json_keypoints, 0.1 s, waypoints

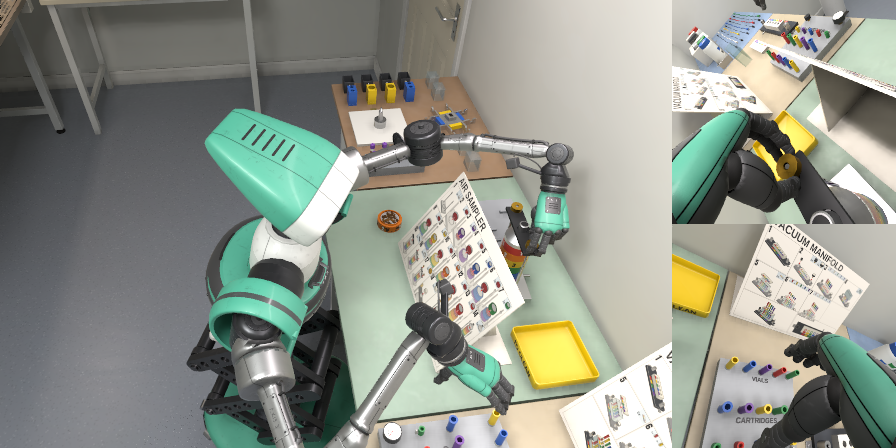R 475 -213 248, 0 0 -100, 100 0 0, 96, tips 15 -12 123, 21 106 124, 4 106 125, -13 107 122, -28 104 102. L 595 216 220, -1 0 -100, -9 100 0, 22, tips 15 -28 124, 24 -65 125, 6 -65 125, -10 -42 56, -22 -42 51. Base. Camera 336 -745 1188, -16 67 -72, 97 25 2
{"right": {"points": [475.7, -213.2, 367.8, 417.3, -213.2, 248.0, 533.3, -213.5, 247.6], "thumb": [14.9, -12.0, 123.1], "index": [21.1, 105.6, 124.2], "middle": [4.0, 106.3, 125.3], "ring": [-12.5, 106.7, 121.6], "little": [-28.1, 104.4, 102.2]}, "left": {"points": [596.7, 216.0, 340.0, 593.4, 236.9, 220.0, 597.2, 194.9, 220.0], "thumb": [14.9, -27.9, 124.1], "index": [23.7, -65.1, 124.9], "middle": [6.5, -65.1, 124.7], "ring": [-10.4, -42.1, 55.9], "little": [-21.9, -41.5, 50.7]}, "base": [0.0, 0.0, 0.000]}

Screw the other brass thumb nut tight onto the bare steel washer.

{"right": {"points": [475.1, -213.8, 367.1, 417.1, -213.9, 247.1, 533.1, -213.8, 247.1]}, "left": {"points": [596.1, 214.2, 340.1, 596.1, 228.8, 220.2, 593.1, 201.2, 220.0], "thumb": [16.7, -44.3, 119.4], "index": [22.2, -58.4, 123.3], "middle": [5.5, -58.2, 122.4], "ring": [-10.6, -42.3, 55.8], "little": [-21.2, -40.7, 51.3]}, "base": [0.0, 0.1, 0.000]}
